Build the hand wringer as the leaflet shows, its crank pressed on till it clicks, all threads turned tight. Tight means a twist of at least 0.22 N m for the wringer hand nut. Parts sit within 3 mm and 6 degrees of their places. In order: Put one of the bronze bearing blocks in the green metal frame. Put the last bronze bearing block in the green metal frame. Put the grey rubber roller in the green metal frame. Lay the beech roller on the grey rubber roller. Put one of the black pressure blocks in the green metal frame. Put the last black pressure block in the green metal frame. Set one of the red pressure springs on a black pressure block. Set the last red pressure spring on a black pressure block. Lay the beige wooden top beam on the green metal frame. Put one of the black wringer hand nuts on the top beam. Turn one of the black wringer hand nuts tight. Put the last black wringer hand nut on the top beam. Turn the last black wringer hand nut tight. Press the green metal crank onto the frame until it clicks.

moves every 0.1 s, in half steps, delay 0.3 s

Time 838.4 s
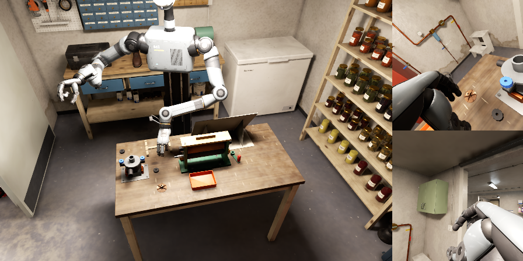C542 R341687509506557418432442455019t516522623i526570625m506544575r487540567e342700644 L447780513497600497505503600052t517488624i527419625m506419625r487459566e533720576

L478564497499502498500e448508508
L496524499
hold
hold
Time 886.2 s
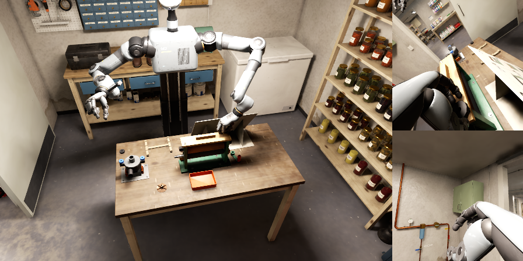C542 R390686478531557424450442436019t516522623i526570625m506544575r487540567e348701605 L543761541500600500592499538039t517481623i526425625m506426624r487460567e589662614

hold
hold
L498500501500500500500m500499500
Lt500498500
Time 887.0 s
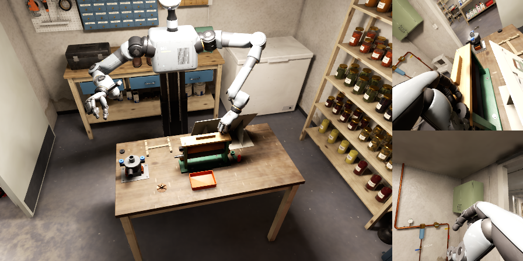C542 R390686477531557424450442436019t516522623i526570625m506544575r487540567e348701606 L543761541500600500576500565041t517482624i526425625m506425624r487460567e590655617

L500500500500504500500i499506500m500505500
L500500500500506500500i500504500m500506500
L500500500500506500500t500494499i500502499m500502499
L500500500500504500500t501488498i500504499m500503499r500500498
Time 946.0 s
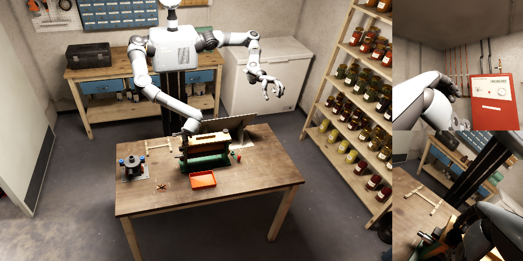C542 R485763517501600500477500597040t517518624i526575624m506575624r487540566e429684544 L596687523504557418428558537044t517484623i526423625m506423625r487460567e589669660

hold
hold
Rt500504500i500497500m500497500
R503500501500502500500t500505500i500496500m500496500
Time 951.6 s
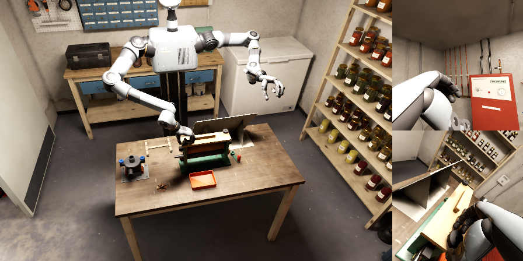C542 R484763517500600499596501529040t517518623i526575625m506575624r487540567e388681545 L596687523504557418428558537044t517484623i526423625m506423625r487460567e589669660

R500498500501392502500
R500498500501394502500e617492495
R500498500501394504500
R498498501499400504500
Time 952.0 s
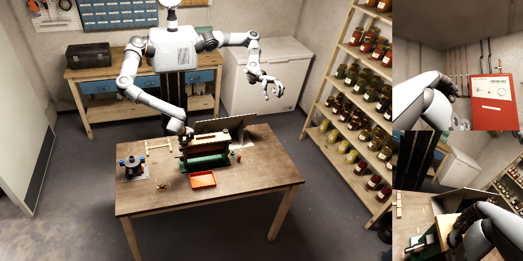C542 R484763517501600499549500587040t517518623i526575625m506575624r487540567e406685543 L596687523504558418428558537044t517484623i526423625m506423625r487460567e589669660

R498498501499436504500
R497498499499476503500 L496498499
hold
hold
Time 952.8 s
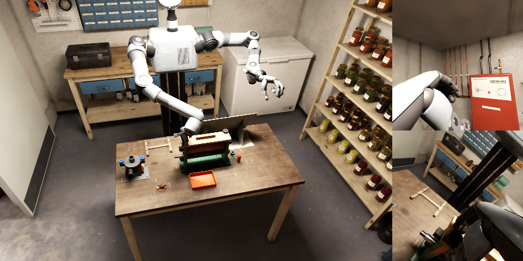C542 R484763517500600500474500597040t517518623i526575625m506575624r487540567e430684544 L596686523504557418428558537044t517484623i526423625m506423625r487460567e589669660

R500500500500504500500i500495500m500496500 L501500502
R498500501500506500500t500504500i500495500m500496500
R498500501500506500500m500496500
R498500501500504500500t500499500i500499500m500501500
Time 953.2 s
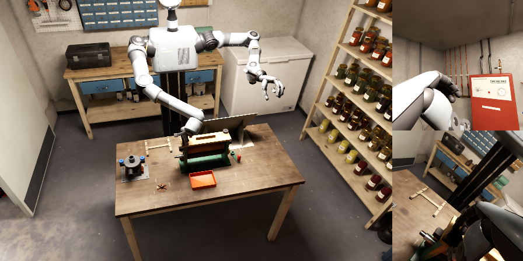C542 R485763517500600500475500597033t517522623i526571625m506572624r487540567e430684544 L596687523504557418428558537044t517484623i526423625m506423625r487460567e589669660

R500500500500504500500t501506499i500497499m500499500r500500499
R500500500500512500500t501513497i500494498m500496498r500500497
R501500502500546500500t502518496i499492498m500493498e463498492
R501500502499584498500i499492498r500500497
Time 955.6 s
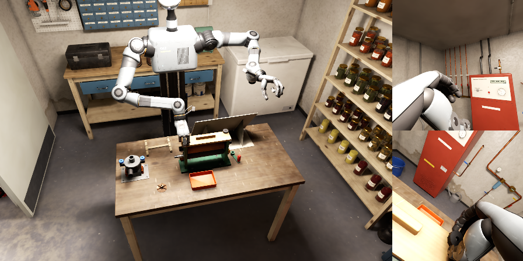C542 R484763517501600501512501401025t516525623i525566624m506567624r486543556e391712563 L595686523504557418428558537044t517484623i526423625m506423625r487460567e589669660

Ri499493499m500493498
hold
Rt502509498i500496499m500496498
R506500498501496502500t500501500i500500499m500499500
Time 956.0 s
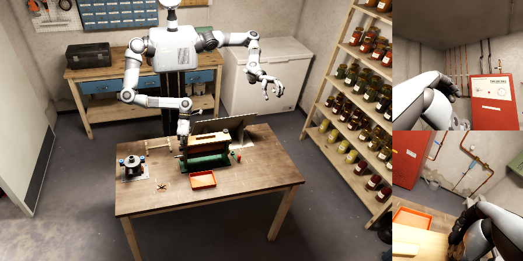C542 R485763517501600500482500402025t516526623i525566624m506568624r486543556e401718565 L596687523504557418428558537044t517484623i526423625m506423625r487460567e589669660

R504500499t499499500i500501499m500501500 L503502497
R502500499499494503500t500499500i500502500m500502500
R499500498499494503500t500498500i500503500m500502500 L500500500
Rt500497500i500503501m500503500
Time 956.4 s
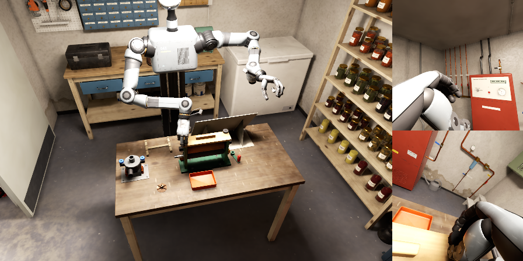C542 R485763517501600500483501401026t516525623i525566624m506568624r486543556e401717565 L596687523504557418428558537044t517484623i526423625m506423625r487460567e589669660

R498500501500478500500t501494500i501506500m500505500r500499503
R498500501501436502500r500499505
R498500501501406502500t501497500i500504500r500499505e418452482
R497500499500396500500r500499505
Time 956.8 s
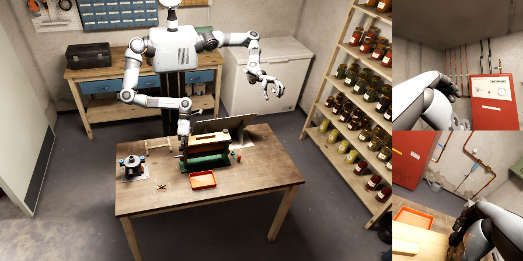C542 R485763516500600500488500401032t516522623i526570624m506571624r486543556e400717565 L596687523504557418428558537044t517484623i526423625m506423625r487460567e589669660

R498500501502394499500r500499505
R499500503502392499500i500501500r500499505e451416462
R501498502500398500500
R502498499500410500500
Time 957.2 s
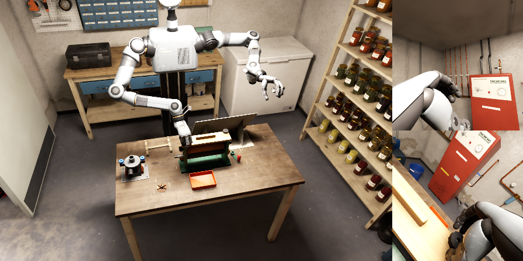C542 R485764517500600500552500415040t517518623i526574624m506575624r487541562e386709561 L596687523504557418428558537044t517484623i526423625m506423625r487460567e589669660

R502498499502418499500 L503500501
R499498498503422501500
R497498497501424502500
R499498498500426500500 L500500500
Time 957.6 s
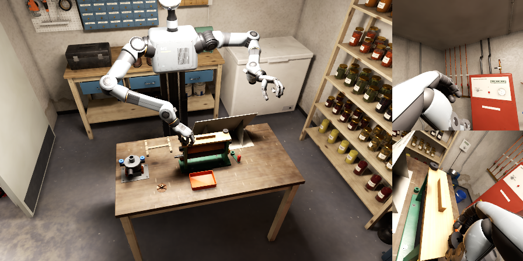C542 R485764517499600500595500469040t517518623i526575624m506575624r487541566e380691553 L596687523504557418428558537044t517484623i526423625m506423625r487460567e589670660

R503498501502416499500e551524489
R501498504503402501500
R499500504503394501500
R501498502501392502500
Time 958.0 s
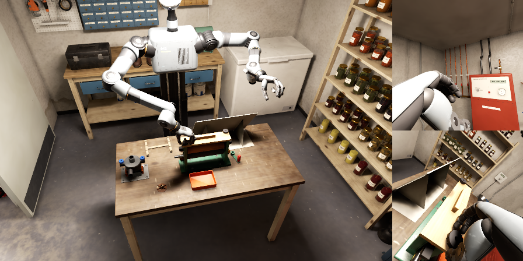C542 R485763516500600499597501525041t517518623i526575624m506575624r487541566e388680545 L596687523504557418428558537044t517484623i526423625m506423625r487460567e589670660

R503498501501392502500
R502498499501394504500e621490494
R498498501501394504500
R498498501499396504500
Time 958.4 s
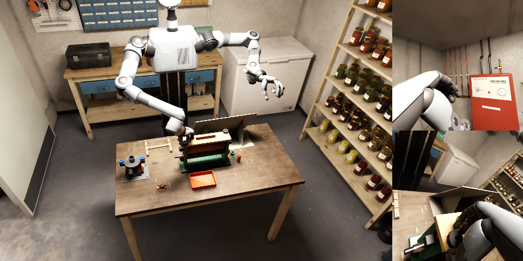C542 R484763517501600499552500585041t517518623i526575624m506575624r487541566e404685543 L596687523504557418428558537044t517484623i526423625m506423625r487460567e589670660

R498498501499428503500
R498498501499470503500
L496498499
hold
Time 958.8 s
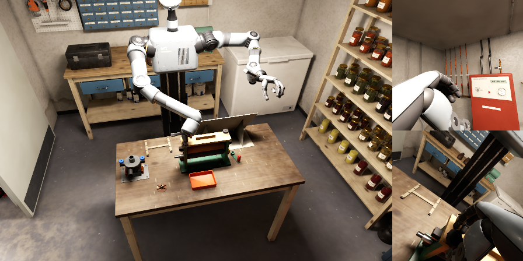C542 R485763517501600500480500598041t517518623i526575624m506575624r487541566e427684543 L596687523504557418428558537044t517484623i526423625m506423625r487460567e589670660

R497500499
hold
Rt500504500i500496500m500496500
R503500501500502500500t500505500m500495500 L503500501
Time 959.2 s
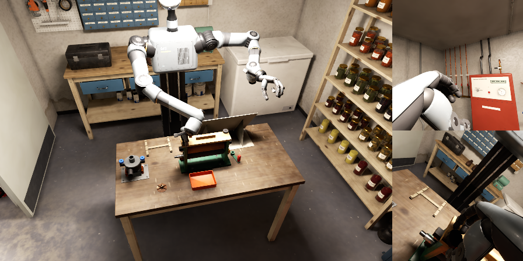C542 R484763517500600500474500597041t517518623i526575624m506575624r487541566e430684544 L596687523504557418428558537044t517484623i526423625m506423625r487460567e589670660

R501500502500504500500i500496500 L501500502
R498500501500504500500t500504500i500496500m500495500
R497500499500504500500t500503500i500496500
R500500500500504500500t500503500i500496500
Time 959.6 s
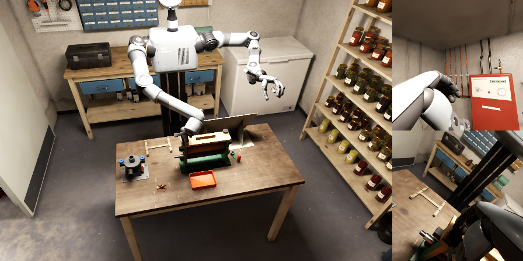C542 R485763517500600500475500597033t517521623i526572624m506571624r487541566e430684544 L596687523504557418428558537044t517484623i526423625m506423625r487460567e589670660

R500500500500504500500t500501500i500501500
R500500500500506500500t501508498i500497499m500497498r500500499
R501500502500520500500t501515496i499493498m500493497r500500497
R501500502500558500500t502517496i499492498m500493497e452500491
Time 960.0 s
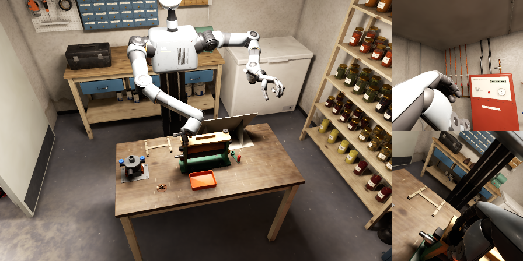C542 R484763517500600500478500598028t517524623i525569625m506567624r487541566e430684544 L596687523504557418428558537044t517484623i526423625m506423625r487460567e589670660

R501500502499590498500t501512497i500494499m500496499r500500497
R499500503501604497500r500500497
R499500504501606497500e390500500
R501500504499606498500t502514497i500494499m500496499r500500497
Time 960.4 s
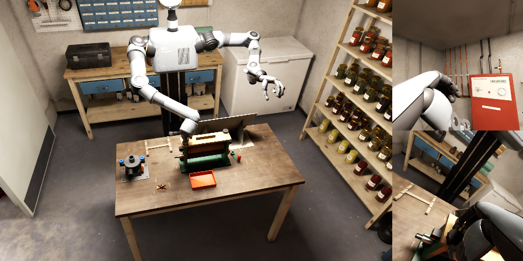C542 R485763517499600499508501600024t517526623i525568624m506565623r487541564e425684543 L596687523504557418428558537044t517484623i526423625m506423625r487460567e589670660

R503500503499602498500t503516496i499493498m500495498r500500497
R503500503499598498500t504518495
R503502503499592498500t503517495r500501497
R503502503499584498500t503517496
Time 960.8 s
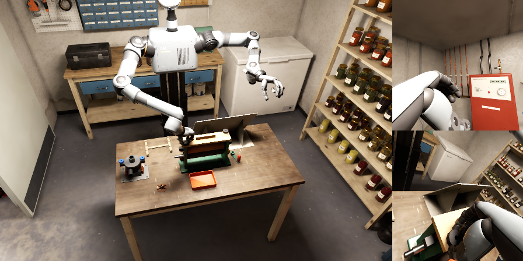C542 R484763516499600500576501565024t516525623i525567624m506565623r487541560e402684543 L596687523504557418428558537044t517484623i526423625m506423625r487460567e589670660

R504502505499578498500e453510523
R506502504499576498500m500495499r500501499
R506500504499580498500
R508500504497582499500
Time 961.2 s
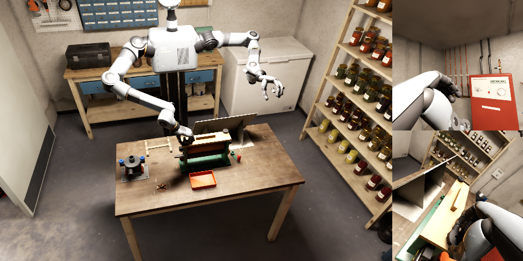C542 R484763516499600500600501505024t516525623i525567624m506565623r487542557e387681546 L596687523504557418428558537044t517484623i526423625m506423625r487460567e589670660

R508502504497590499500t505516496m500496499
R508502504497600499500
R509500501497606499500t505515497i500495499m500497499
R509500501496606499500
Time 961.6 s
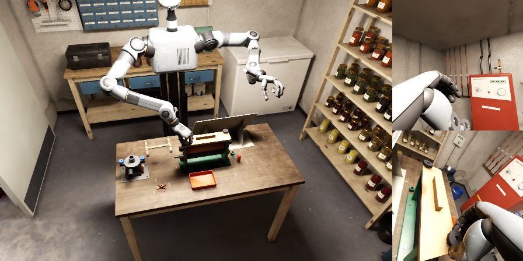C542 R484763517499600501585501448024t515525623i525567624m506564624r486542556e380692553 L596687523504557418428558537044t517484623i526423625m506423625r487460567e589670660

R508500499496606499500t505514497
R508500499498604501500e596554521
R508500499498576501500t505513497e576532512
R508500499499534503500i500495499m500497499
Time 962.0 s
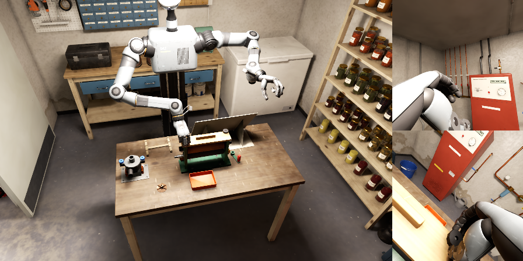C542 R484763517501600501525501403025t515525623i525567624m506565624r486542556e387710562 L595686523504557418428558537044t517484623i526423625m506423625r487460567e589670660

hold
Rt505513497
Rt505512497
R509500497498498501500t502505499i500498499m500498499
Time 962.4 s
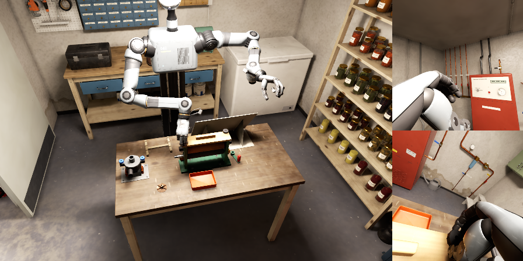C542 R484763517500600501481501402025t516525623i525568624m506565624r486542556e401718566 L596687523504557418428558537044t517484623i526423625m506423625r487460567e589670660

R509500497498496501500t499500500i500501500m500501500
R509500497500494500500t500499500
R508500497501494502500t501499500i500502500m500502500
R506500498499494503500t501498500i500503500m500502500
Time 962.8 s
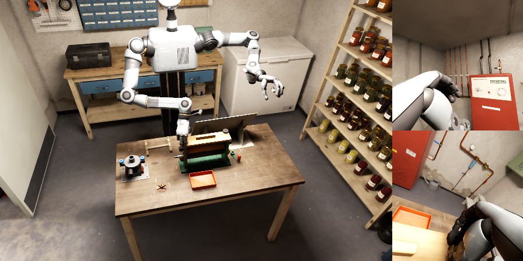C542 R484763517500600500482500402026t516525623i525568624m506565624r486542556e401718566 L596686523504557418428558537044t517484623i526423625m506423625r487460567e589670660

R502500499498494501500t501497500i500504500m500503500 L499500498
R500500500500466500500t501496500i500504500m500507500r500499504
R498500501501426502500t502496500i500504500m500507500r500498506
R496500501501400502500t501498500r500497507e416448478
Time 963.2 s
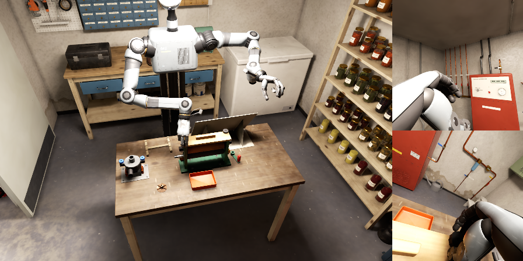C542 R485763516500600500486500401032t515522623i526570624m506569624r486542556e401718565 L596687523504557418428558537044t517484623i526423625m506423625r487460567e589670660

R496500501501394502500m500501500r500499506
R498500501500392500500r500500504e436424469
R501500502500392500500
R501498502500400500500
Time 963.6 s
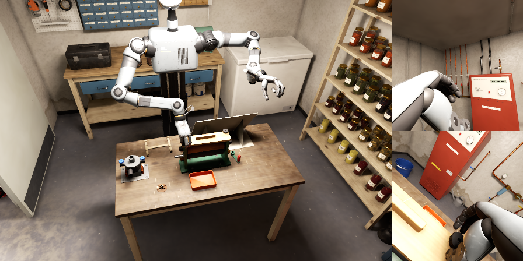C542 R485763517500600500540500408041t517518623i526575624m506576624r487540563e389712563 L596687523504557418428558537044t517484623i526423625m506423625r487460567e589670660

R500498500502410499500r500500501
R497498499503418501500
R497498497501422502500 L501500502
R499500496500426500500
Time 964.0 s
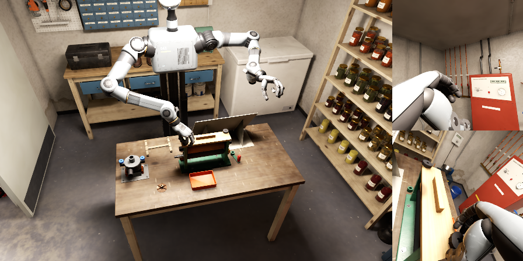C542 R485764518500600500592500460041t517518623i526575624m506575624r487540566e380695555 L596687523504557418428558537044t517484623i526423625m506423625r487460567e589670660

R499498498500422500500
R499498503501412502500
R501496502503402501500
R501498502503396501500
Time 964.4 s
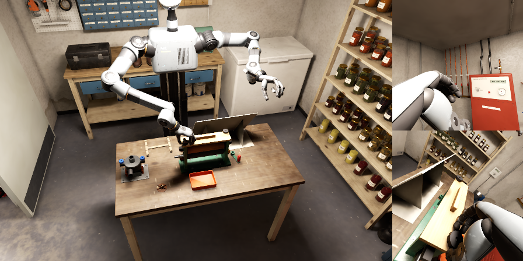C542 R485764517500600499599500516041t517518623i526575624m506575624r487540567e386680546 L596687523504557418428558537044t517484623i526423625m506423625r487460567e589670660

R500498500503392501500
R500500500501392502500e617500489
R500498500501392502500
R500498500499392504500
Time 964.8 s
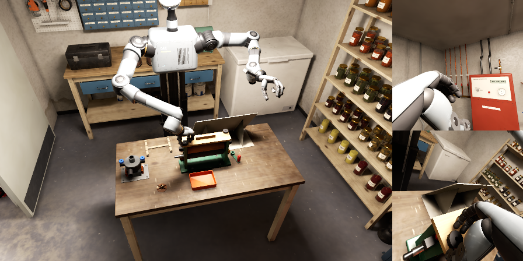C542 R484763517501600499564500577041t517518623i526575624m506575624r487540567e401684543 L596687523504557418428558537044t517484623i526423625m506423625r487460567e589670660

R498498501499402504500
R497498499499440503500
L497498499
hold
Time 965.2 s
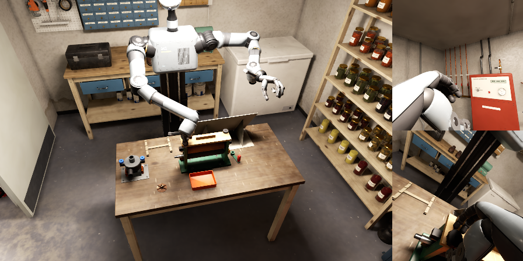C542 R485764517501600500491500600041t517518623i526575624m506575624r487540567e424684543 L596687523504557418428558537044t517484623i526423625m506423625r487460567e589670660

hold
hold
hold
R501498502501502502500t500505500i500496500m500496500
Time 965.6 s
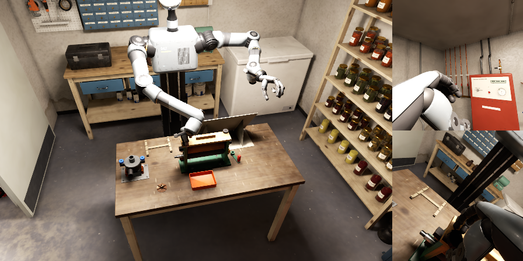C542 R484763517501600500474500597041t517518623i526575624m506575624r487540567e430684544 L596687523504557418428558537044t517484623i526423625m506423625r487460567e589670660

R501500502500504500500 L501500502
R500500500500504500500m500496500
R498500501500504500500t500503500i500496500m500496500 L498500501
R500500500500504500500t500503500m500496500
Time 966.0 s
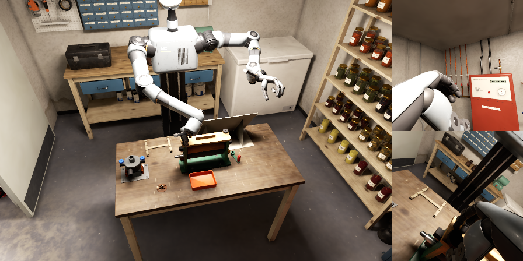C542 R484763517500600500475500597037t517520623i526573624m506574624r487540567e430684544 L596687523504557418428558537044t517484623i526423625m506423625r487460567e589670660

R500500500500506500500t500503500i500497500m500496500
R501500502500506500500t500504500i500501500
R500500500500512500500t501505499i500498500r500500499e492494496
R500500500500546500500t501511497i500495499m500496498r500500497
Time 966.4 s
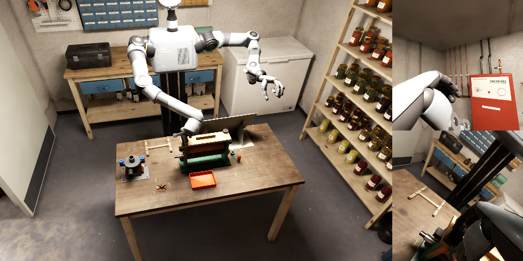C542 R484763517500600500478500598029t517524623i526569624m506569624r487540567e430684544 L596687523504557418428558537044t517484623i526423625m506423625r487460567e589670660

R501500502499582498500t501510498m500497499
R499500503499600498500t501510498i500494499m500497499r500500497e396504494
R495500504501606497500t503511498m500497499r500500497 L494496500
R496500506501608497500t503514497i499493499m500497499r500500497e387496505
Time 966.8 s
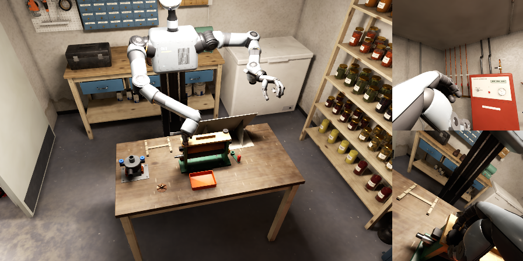C542 R485764517499600500502501600025t516526623i526569624m506566624r487540565e426684543 L597687523504557418428558537044t517484623i526423625m506423625r487460567e589670660

R498500507501606497500t504515496i499492498m500496498r500500497
R500500506499600498500t505515496r500500497
R502500506499594498500t505513497i499494498m500497499
R503500508499588498500r500501498 L501500504
